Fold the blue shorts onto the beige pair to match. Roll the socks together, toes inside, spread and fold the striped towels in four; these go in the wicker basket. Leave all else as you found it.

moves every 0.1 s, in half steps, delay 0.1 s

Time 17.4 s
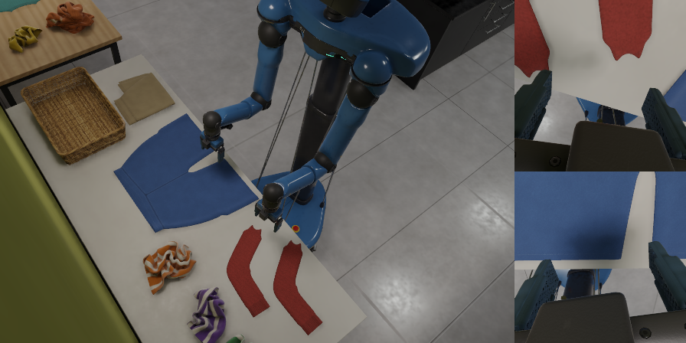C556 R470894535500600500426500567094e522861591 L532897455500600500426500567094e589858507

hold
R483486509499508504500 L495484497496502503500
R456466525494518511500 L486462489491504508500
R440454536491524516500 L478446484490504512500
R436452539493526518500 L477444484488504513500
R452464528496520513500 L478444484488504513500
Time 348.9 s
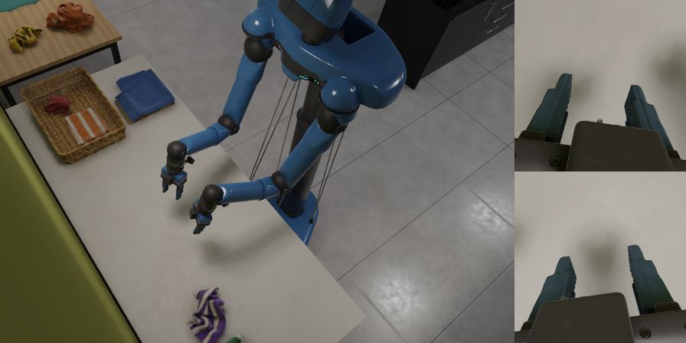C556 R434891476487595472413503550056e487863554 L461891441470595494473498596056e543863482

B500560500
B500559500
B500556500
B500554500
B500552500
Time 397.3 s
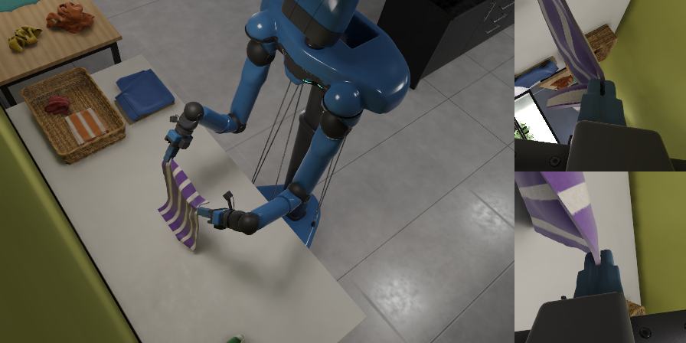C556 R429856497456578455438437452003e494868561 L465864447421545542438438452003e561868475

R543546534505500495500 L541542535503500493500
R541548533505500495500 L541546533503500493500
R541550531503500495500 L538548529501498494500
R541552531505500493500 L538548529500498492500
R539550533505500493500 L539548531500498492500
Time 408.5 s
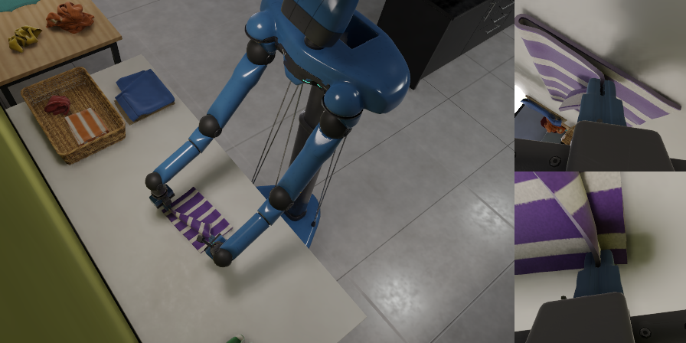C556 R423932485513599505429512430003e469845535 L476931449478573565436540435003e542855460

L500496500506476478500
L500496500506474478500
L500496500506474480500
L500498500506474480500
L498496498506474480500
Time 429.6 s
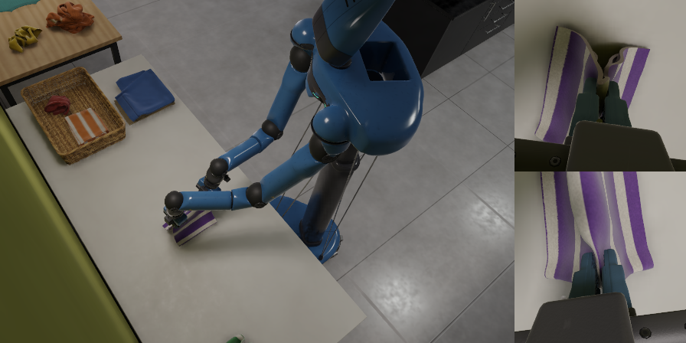C556 R460914482467591476426491566010e535867553 L437915457493599508426490566009e521857462

R487458527511472512500 L514456509512474508500
R487458527509472513500 L514458509512474510500
R483456530509474513500 L511458512510474510500
R481458530509476513500 L507458517511476512500
R478458535507476515500 L505458524509478515500
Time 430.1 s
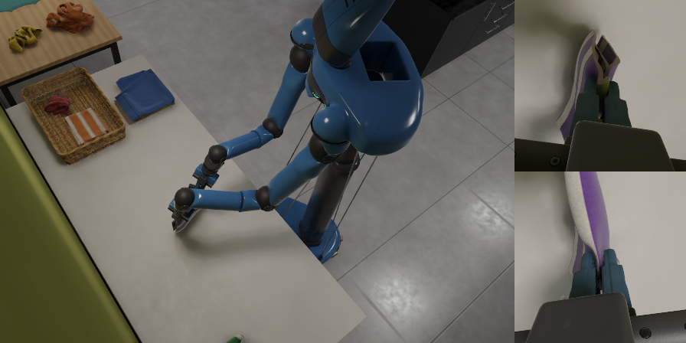C556 R456902490463589475413477544010e536868557 L441903459481597516413476544009e529862462

R477458539507476517500 L501458528507478517500
R474458542506480521500 L496458533506478519500
R470456543505480524500 L495458538506480521500
R470456545505480524500 L494456542506480521500
R468458545505482524500 L492456542505482524500
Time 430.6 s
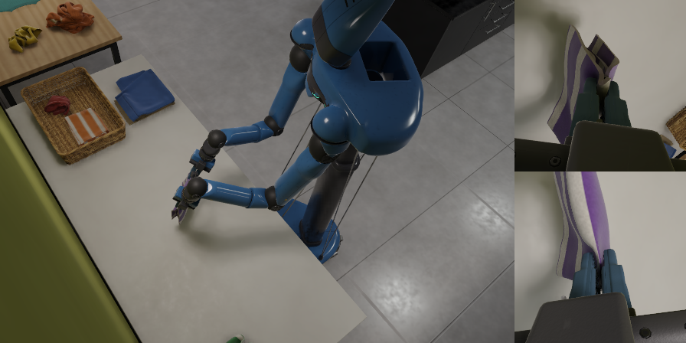C556 R449890501454584471412459523009e537869562 L441891468462591517412459523009e537866466

R468458547503482524500 L490458545505482524500
R468456547503480524500 L490458545505482524500
R468456545505482524500 L492456542505482524500
R468456545505482524500 L494456542505482524500
R470456545503480524500 L494458542505482524500
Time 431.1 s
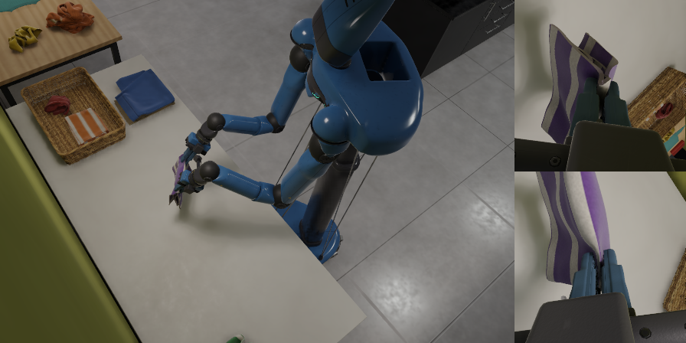C556 R440878514442573464420440506009e538870567 L438879480441580511420440506009e544868470

R470458545503482524500 L492458542505482524500
R477466537504486520500 L494464534504484520500
R483476526503490514500 L496474523503488514500
R491486514502496508500 L498486511
hold
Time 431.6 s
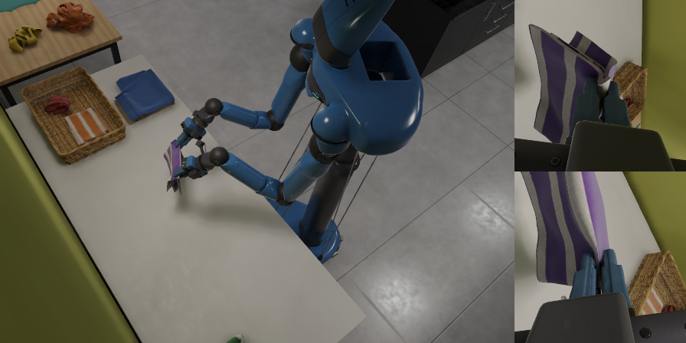C556 R433868524436563456433426493009e538870570 L437869490426567504433426492009e548869473

hold
hold
hold
hold
hold
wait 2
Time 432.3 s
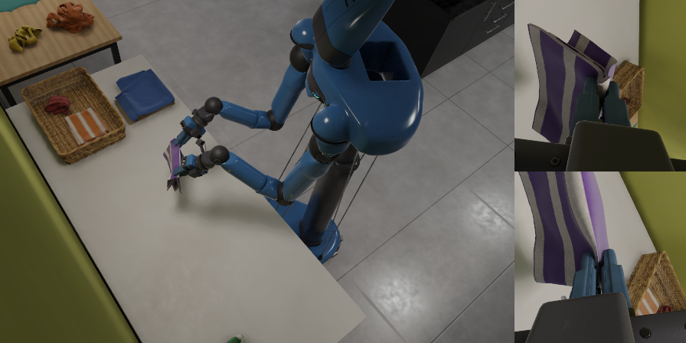C556 R433868525435562456433426493009e538870570 L437869490426567504433426492009e548869474

hold
hold
hold
hold
hold
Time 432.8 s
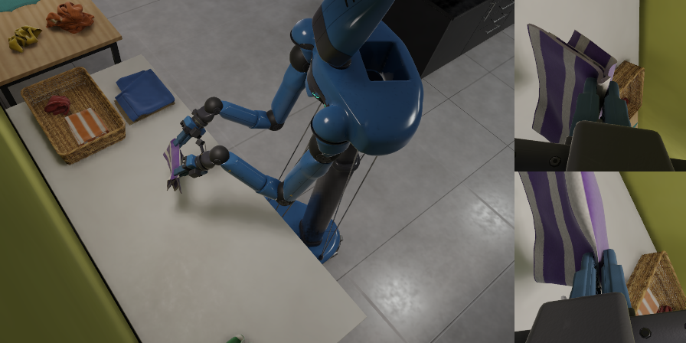C556 R433868525435562456433426493009e538870570 L437869490426567504433426492009e548869474

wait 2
B501497501
B502492503
B503487504
B505483506
B507478508
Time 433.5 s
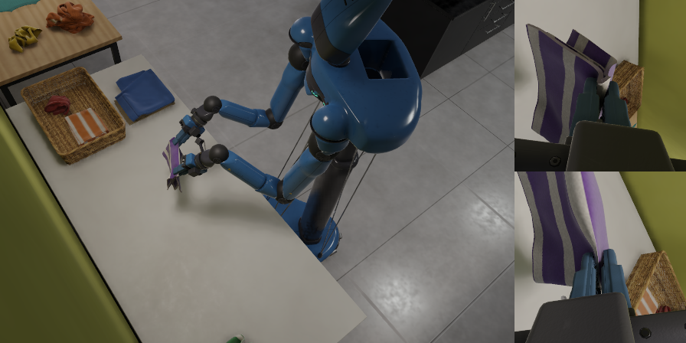C556 R431867527435562456434426492009e536870573 L436869492426567503433426491009e547869476

B508473510
B509468511
B510464513
B511460514
B513456515
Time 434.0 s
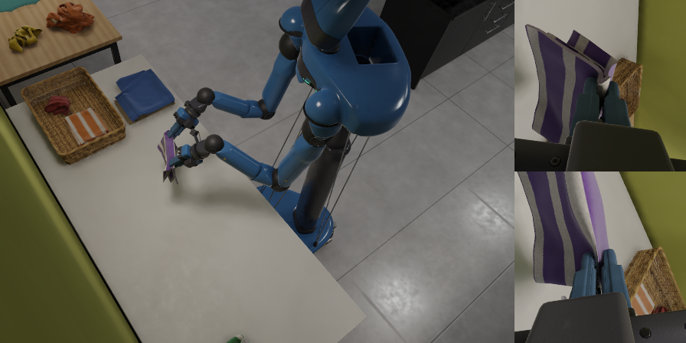C556 R424867537437562453434426489009e528870586 L430869502426567500434426489009e543869490

B514452517
B515448518
B516445519
B517443521
B518440522
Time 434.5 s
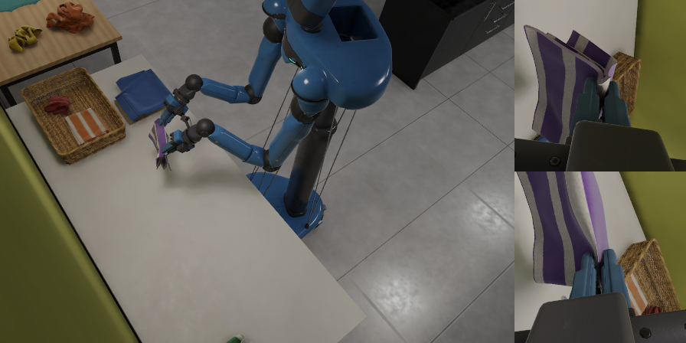C556 R412867553441562449435426485009e512870608 L420869519426567495435426484009e533869513

B519437522
B519435523
B519434524
B520432524
B521431524
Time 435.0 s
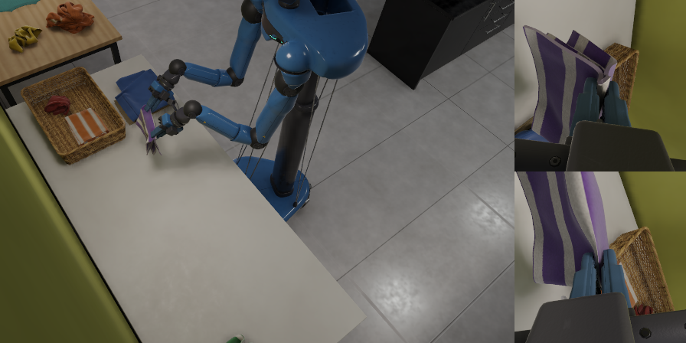C556 R394867571446562444437426479009e490870635 L405869538426567488436426478009e519869542

B521431524
B521430525
B521430525
B520431524
B520432524
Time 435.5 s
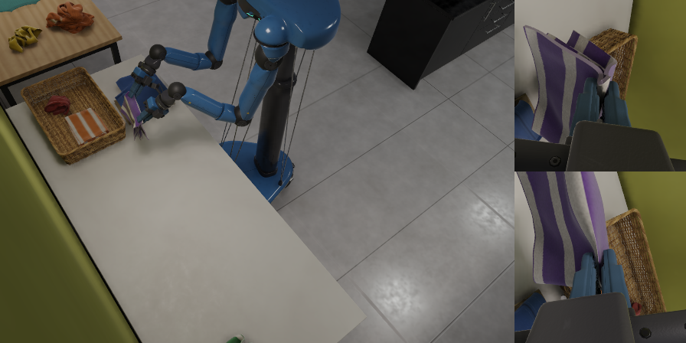C556 R373868590451562439439426473009e463870662 L388869558428567481439426472009e501869573

B520433524
B520434524
B519436523
B518437522
B517440521
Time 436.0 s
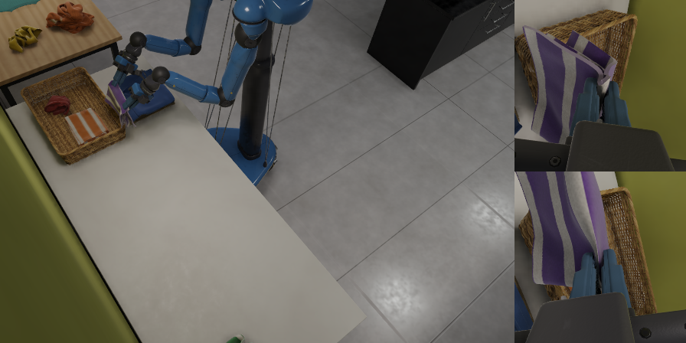C556 R352868605457562435442426468009e434870686 L369869575430567475441426467009e481869600

B517443520
B516446519
B515449518
B514453517
B513457515
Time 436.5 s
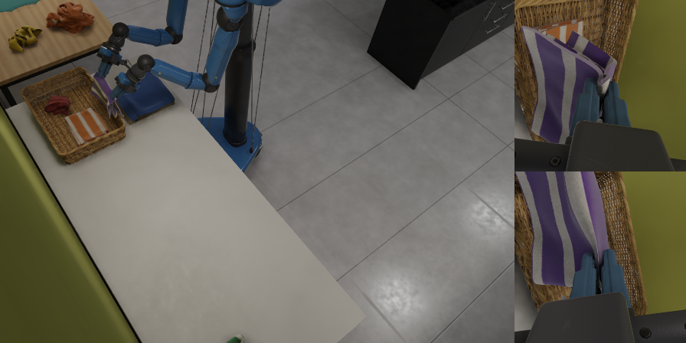C556 R334868617462562432444426464009e409870704 L353869588432567469444426463009e462869622

B511461514
B510465512
B508470511
B507474509
B506479507
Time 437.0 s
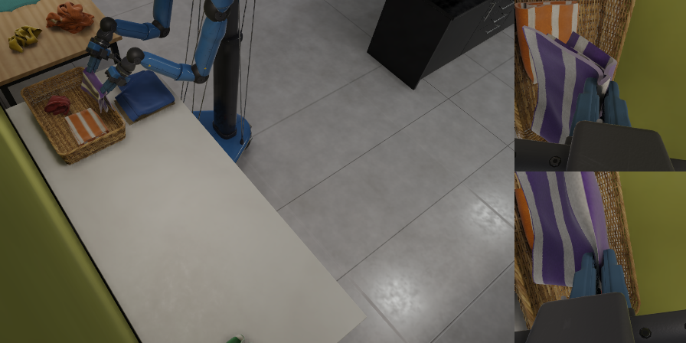C556 R321868623465562430446426461009e391870714 L342869596434567466446426460009e448869636

B505484506
B503489504
B502493502
hold
hold
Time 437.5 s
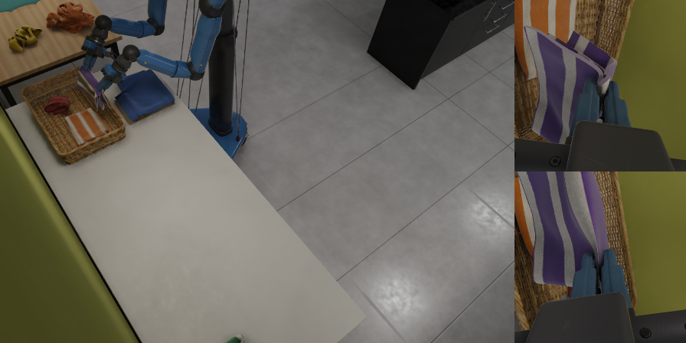C556 R317868626467562429447426460009e384870718 L338869598434567465446426459009e442869641

hold
hold
hold
hold
L500500500500500500500
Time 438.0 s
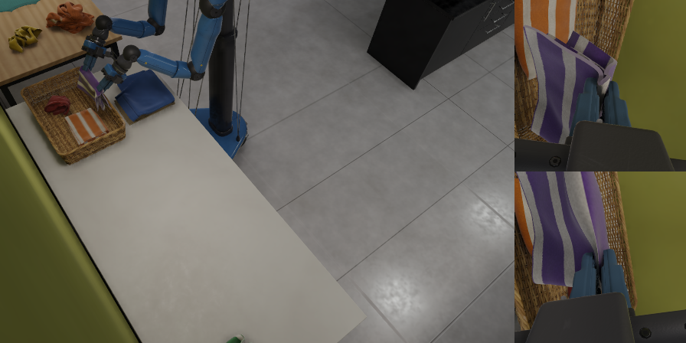C556 R317868625466562429447426460009e384870718 L338869598434567465447426459009e442869641

hold
L502498500
hold
hold
hold
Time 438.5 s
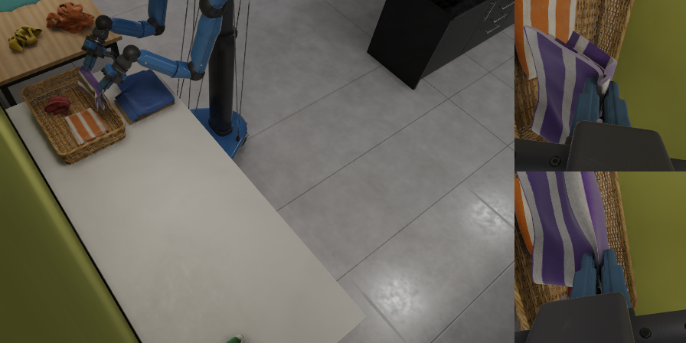C556 R317868625466562429447426460009e384870718 L338869598434567465446426459009e442869641

hold
R490502492 L490502492
R478504480498500502500 L478504480498500502500
R463506468497500505500 L465506468497498505500
R454506462497500505500 L456508462497498505500
R450508461497498505500 L451508459497500505500
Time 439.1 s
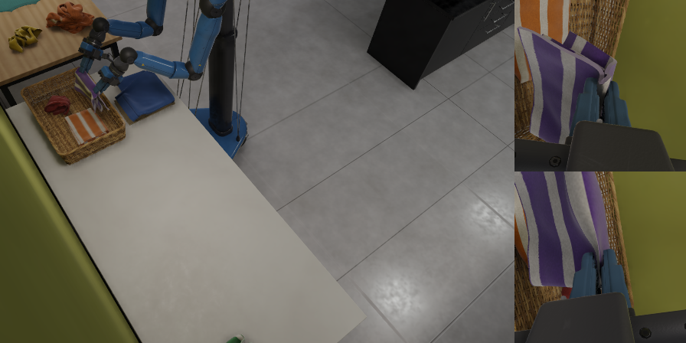C556 R312868621465561428448424461009e381869715 L333870594433565464448425460009e439868639

R449508459497498507500 L451506459495500507500
R451508459497500507500 L451506459495498507500
R452506461497500505500 L453506458495498505500
R452506461495500505500 L453508460497498505500
R452510461495500507500 L453510460497500507500
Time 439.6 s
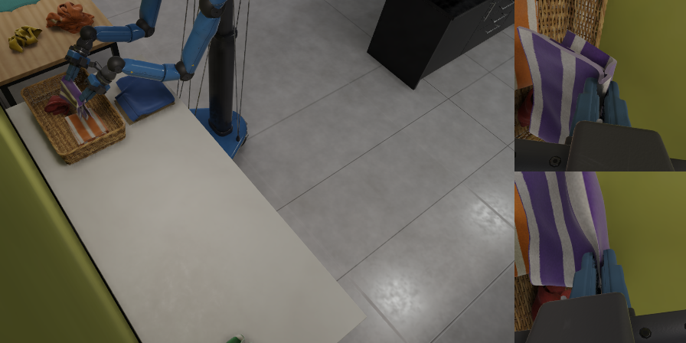C556 R298871610464557426451421463009e372865707 L320872582431561462451421463009e429864634

R454516464 L456516462495500507500
R457522468497500505500 L459522465
R464532472 L464532470
R469542476498500502500 L469542476498500502500
R471548477498500502500 L473548477
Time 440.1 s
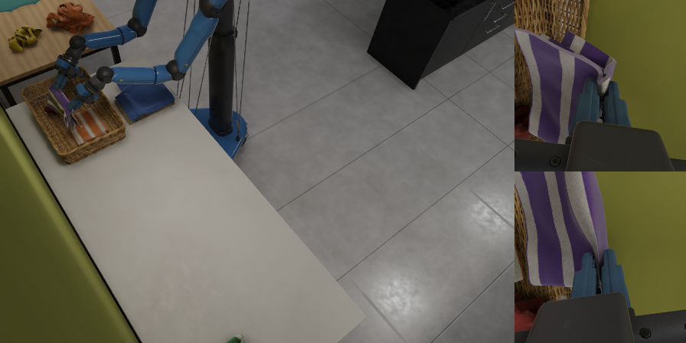C556 R286877600462554425454418465009e364859700 L307878573429558460454419464009e421859628

R471552479 L475552478498498502500
R474554481 L475554478498498502500
R476552482 L476552480498500502500
R484550489502500500500 L485550487502500500500
R496548499506500497500 L498548498503500495500
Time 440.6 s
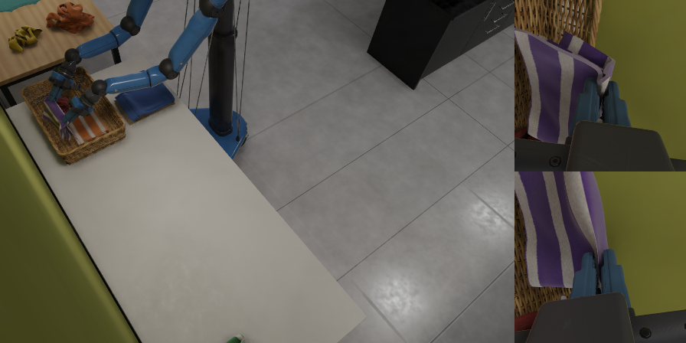C556 R278891594462553424455418465009e358853694 L300893566428556459455418465009e414854625

R517546515508500490500 L517544513508500488500
R536540528511500486500 L536540528513500483500
R544538536515500483500 L546538536515500483500
R546534536517500480500 L548536537515500481500
R543532532516500478500 L543534534516500478500
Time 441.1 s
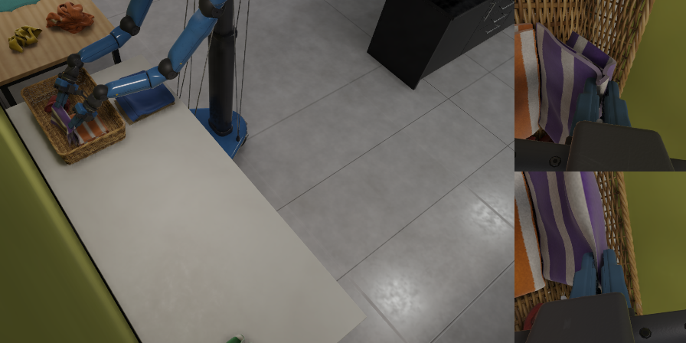C556 R284904598468563429447426458009e359854695 L305905571435567465447426458009e415855625

R536532530516500478500 L536530528516500478500
R531528524518500478500 L533528524516500478500
R529526523518500478500 L531526522518500478500
R529524523518500478500 L529524523518500478500
R531522524518500478500 L529522523516500478500
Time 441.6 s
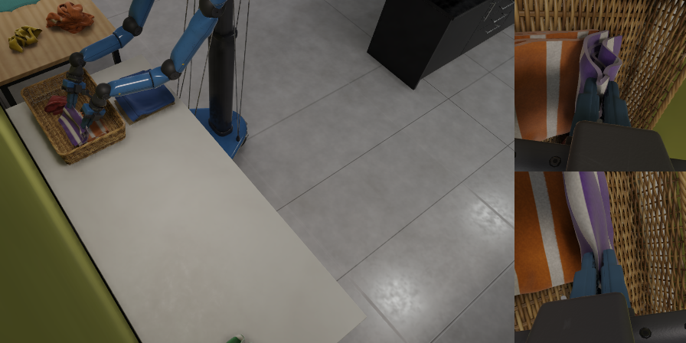C556 R293912606482578440434445449008e361856697 L315913578449583476434445449009e417856626

R529520523517500480500 L529520523516498478500
R527518521517500480500 L529518521516498478500
R527516521516500478500 L529518521516500478500
R527516521518500478500 L526516519518500478500
R527516521518500478500 L526516519518500478500
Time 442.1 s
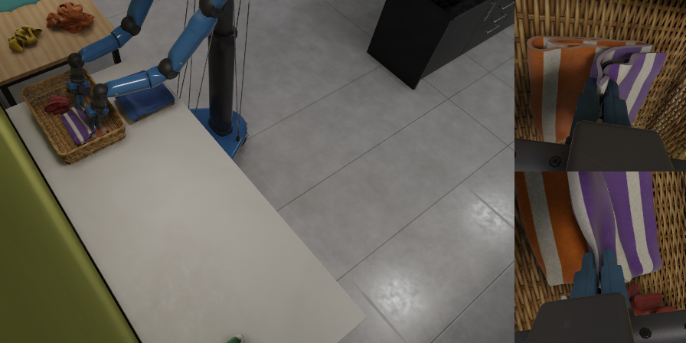C556 R301917612498588453425467442008e359854695 L323919584467594490426467442009e414854624

R524514520517500480500 L524514520516500478500
R520512517513500483500 L522512516513500481500
R514506511510500488500 L516506511510500488500
R508502509 L509502506
R503500504502500498500 L502498502502500498500
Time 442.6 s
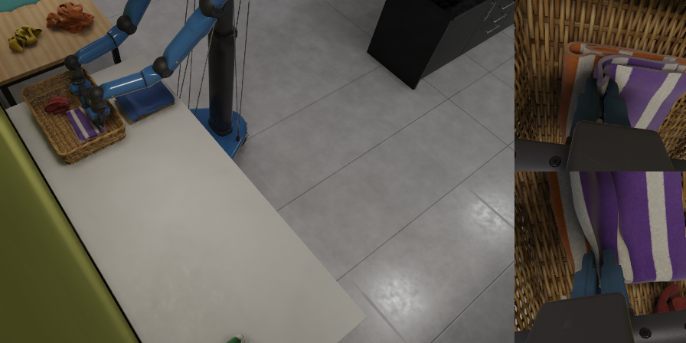C556 R307921616513593465422488439008e355850692 L329922589483599503422488439009e409849622

L502498502
hold
R500498502500500500505 L502500500500500500505
L500500500
hold
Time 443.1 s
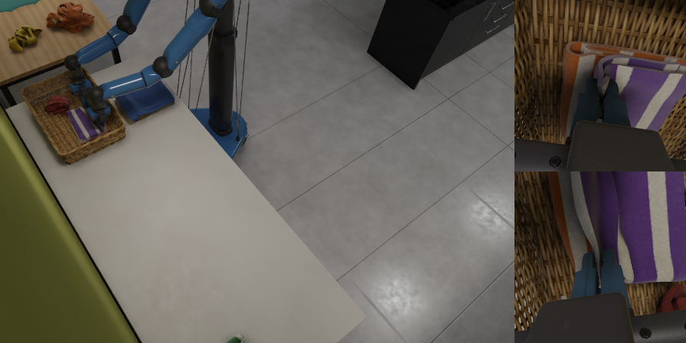C556 R307921617514593465422489439008e355850692 L329922589484599503422489439008e409849622

R500500500
hold
L500498500500500498497
hold
hold
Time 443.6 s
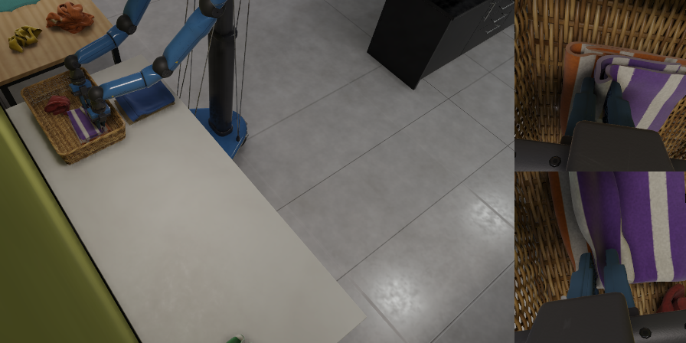C556 R307921617514593465422489439013e355850692 L329922589484599503422490439014e409849621

R500498500500500500513 L502500500500500500515
hold
hold
hold
hold
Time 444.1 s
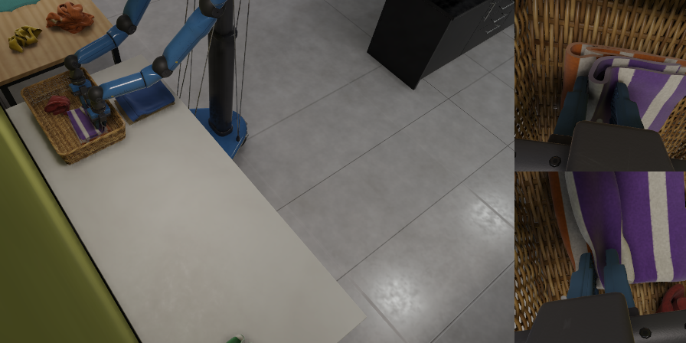C556 R307921617514593465422489439016e355850692 L329922589485599503422490439027e409849621

hold
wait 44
R500500502500500500513 L500500500500500500513
hold
hold
L500498502
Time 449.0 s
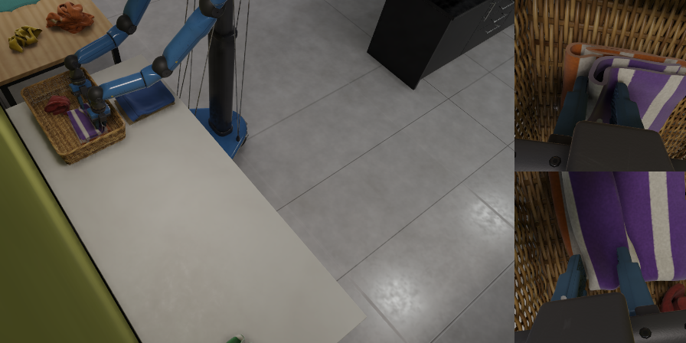C556 R307921617514593465422489439039e355850692 L329923589485599503422490439033e409849621

hold
hold
R500496500500500500503 L500496500
R498482500498500502500 L500482498498500502500
R496464501497500505505 L499464494497502505507
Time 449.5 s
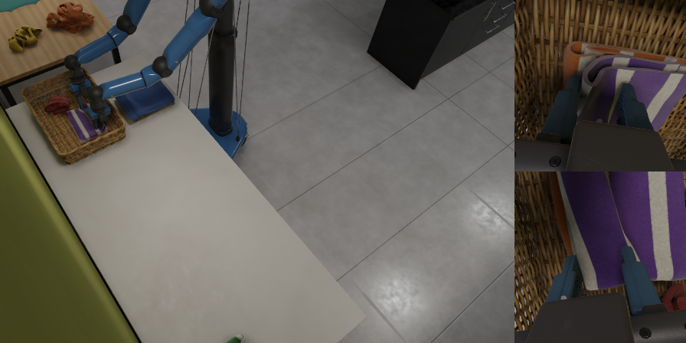C556 R307921617514593465422489439042e355850692 L329922589485599503422489439040e409849621

R494444501495502505500 L500444492493504507500
R493434503495504507500 L502434491492506510509
R497446507497512505500 L509446494491516508500
R502464508500518498503 L511464494491526504500
R502474508501520496500 L513472493489530504500
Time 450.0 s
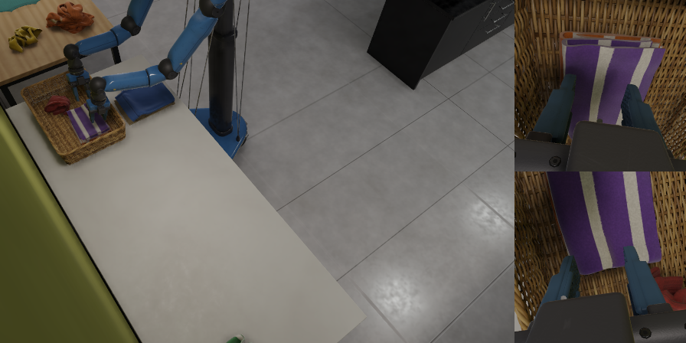C556 R306906618507592461418483445050e359855696 L330907587477597498417480448049e414854624

R502478510502522498500 L513476495489532504503
R504478509502524498500 L514476497489532504500
R504476509501522496503 L514474497488532502500
R504474509499522496500 L514474497488532502500
R504476511500522498500 L514476497491532504500
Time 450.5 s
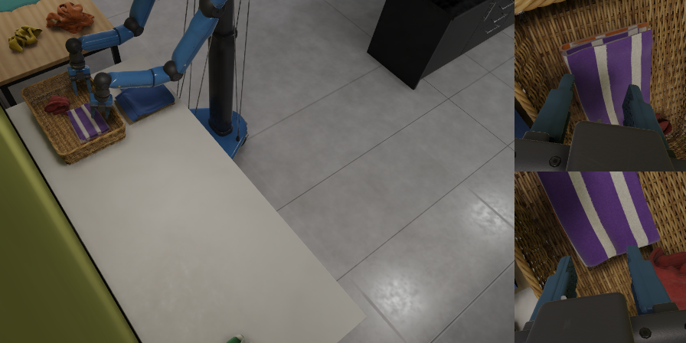C556 R307900620502592461408487463053e362857698 L333900586473596495407472478052e419857625

R504480511502522498500 L514476497491532504500
R504480509501522496500 L512476498489532504504
R503480507501522496500 L512480500488534502500
R503482507502522498503 L512482500490534502500
R505486507501522496500 L508484500490532502500
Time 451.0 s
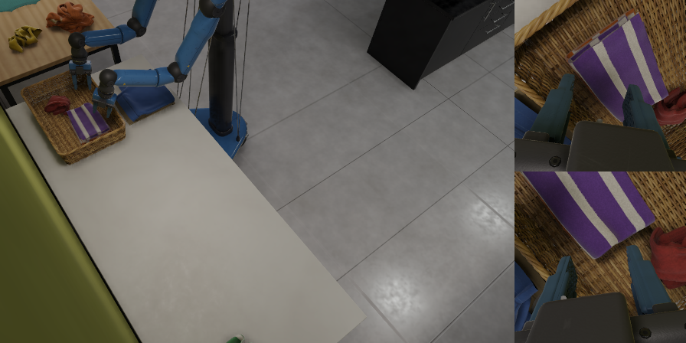C556 R308894623496592462402489484053e364859700 L337894586468594494406469512052e423860626

R507488507501520496500 L509488502490532500500
R507490507501520496500 L509490506489532498500
R507492507501520496500 L507492507487532498500
R507496505501520496500 L505496507487532498500
R509498502501520496500 L505498507489532496500
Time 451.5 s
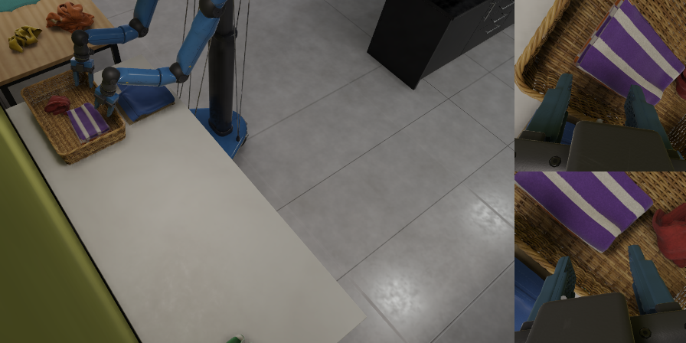C556 R309891625492593464400493504056e367860701 L339891587466594495414472543056e425861627

R511500502501518496500 L506498509489532496500
R509500502501518496500 L506498509489532496500
R509498504501520496500 L505500507489532496500
R509498504501520496500 L503500507489532498500
R509500502501518496500 L504500509489532498500
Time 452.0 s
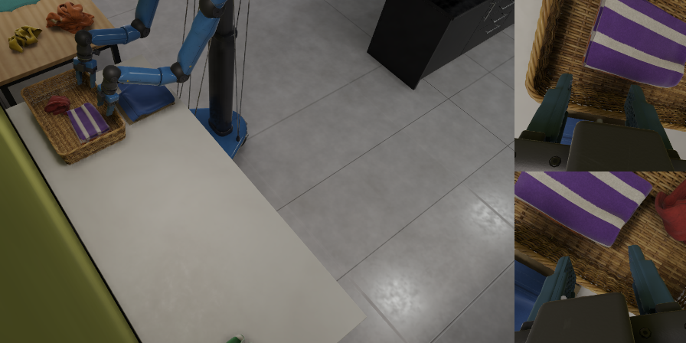C556 R312891626490594467403497523056e369861701 L341891589468595495432481570056e426862628

R511500502501518496500 L506500509489532496500
R511500504501520496500 L506500509489532496500
R509500504501520496500 L506498509489532496500
R509500502501518496500 L506498509489532496500
R509500502501518496500 L503500507489530496500
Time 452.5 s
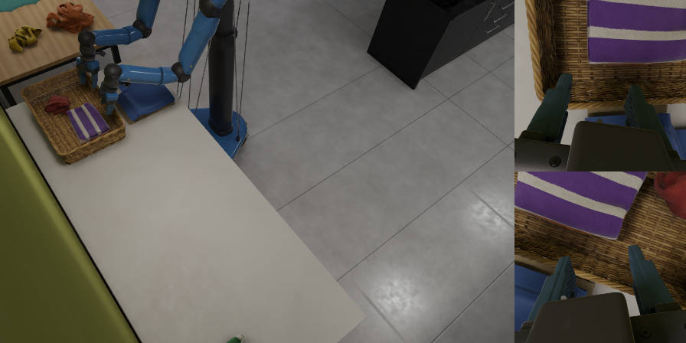C556 R314891626488595470409501540056e370862701 L342891591469595495457491590056e427862629

R509500502502514498500 L503500506491526498500
R507498503502510498500 L503498506494518499500
L502498502496508499500
R500498500500502500500 L500500500
L500500500500500500500
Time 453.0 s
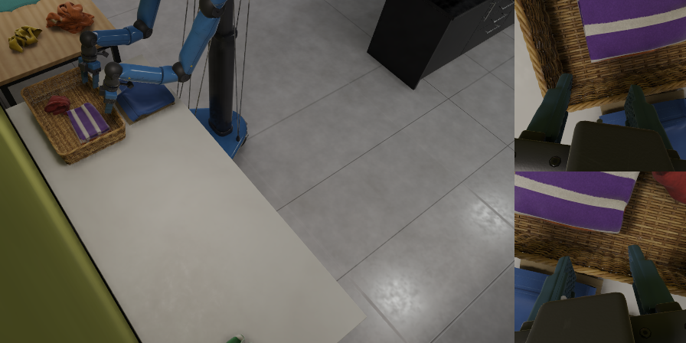C556 R316891627487595472413503549056e371862701 L343891592470595494473498596056e428863630

R500500500
hold
B500502500
B501505501
B501509501
B501513501
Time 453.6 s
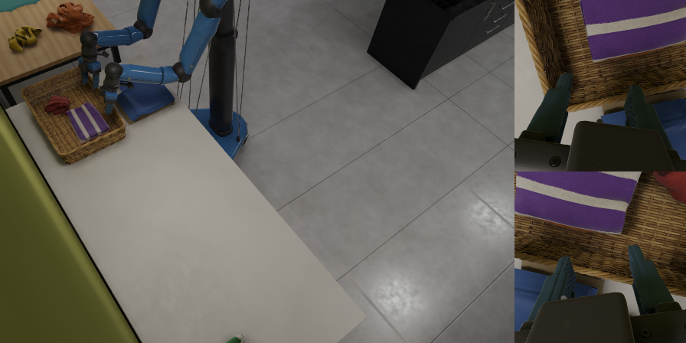C556 R317891626487595472413503550056e372862700 L344891591470595493473498596056e428863629

B502517502
B503521503
B503525503
B503528503
B503531503
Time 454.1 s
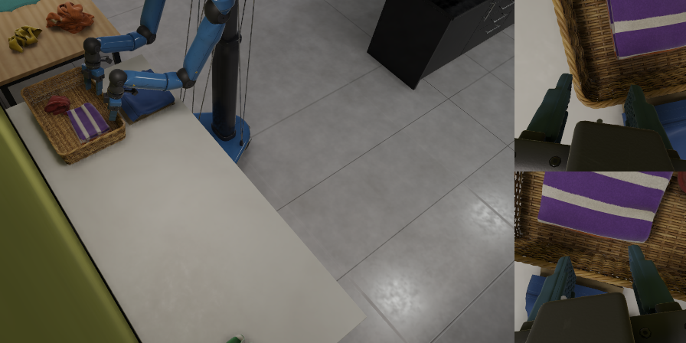C556 R323891615487595472413503549056e377862691 L351891580470595493472498596056e434863620

B503534503
B504538504
B505541505
B505544505
B505547505
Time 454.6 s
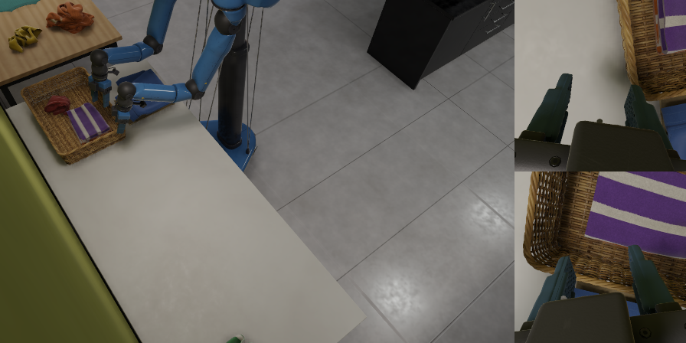C556 R336891595488595472412503547056e388862673 L363891561470595493470498595056e446863603

B505550505
B505552506
B506555506
B506557506
B506560506
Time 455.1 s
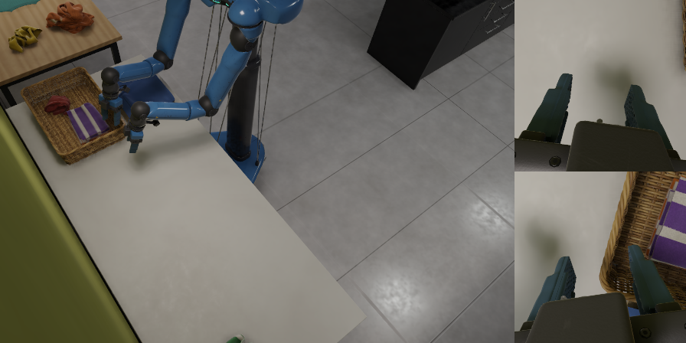C556 R354891568488595471411503546056e404862648 L382891535470595492468498595056e463863579

B506562507
L502500500 B507563507
B507564507
B507566507
B507568507
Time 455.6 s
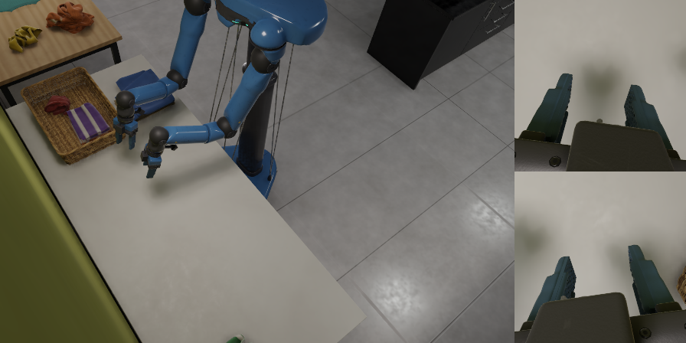C556 R376891535489595471410503543056e424862617 L405891503471595491466498594056e485863550

B507569507
B507569508
B507570508
B507571508
B508571507
